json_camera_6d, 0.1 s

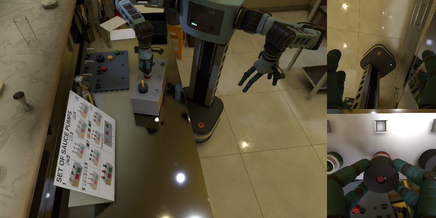R -87 -218 1172, 0 60 80, -16 79 -59, 30, tips 19 -23 130, 19 23 130, -19 23 130, -19 -24 130. L 383 -105 910, 0 60 80, -96 22 -16, 112, tips 19 66 131, 19 -66 131, -19 -66 131, -19 66 131. Base. Camera 1000, 0 -60 -80
{"right": {"position": [-0.087, -0.218, 1.172], "rotation": [0.987, 0.127, -0.100, -0.161, 0.789, -0.593], "gripper": 0.030, "thumb": [0.019, -0.023, 0.130], "index": [0.019, 0.023, 0.130], "middle": [-0.019, 0.023, 0.130], "ring": [-0.019, -0.024, 0.130]}, "left": {"position": [0.383, -0.105, 0.910], "rotation": [0.268, 0.770, -0.578, -0.963, 0.216, -0.159], "gripper": 0.112, "thumb": [0.019, 0.066, 0.131], "index": [0.019, -0.066, 0.131], "middle": [-0.019, -0.066, 0.131], "ring": [-0.019, 0.066, 0.131]}, "base": [0.000, 0.000, 0.000]}

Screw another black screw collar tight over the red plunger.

{"right": {"position": [-0.087, -0.214, 1.177], "rotation": [0.987, 0.127, -0.099, -0.161, 0.788, -0.594], "gripper": 0.015, "thumb": [0.018, -0.017, 0.129], "index": [0.019, 0.013, 0.127], "middle": [-0.019, 0.010, 0.127], "ring": [-0.019, -0.011, 0.126]}, "left": {"position": [0.383, -0.105, 0.910], "rotation": [0.269, 0.770, -0.578, -0.963, 0.217, -0.159], "gripper": 0.112, "thumb": [0.019, 0.066, 0.131], "index": [0.019, -0.066, 0.131], "middle": [-0.019, -0.066, 0.131], "ring": [-0.019, 0.066, 0.131]}, "base": [0.000, 0.000, 0.000]}
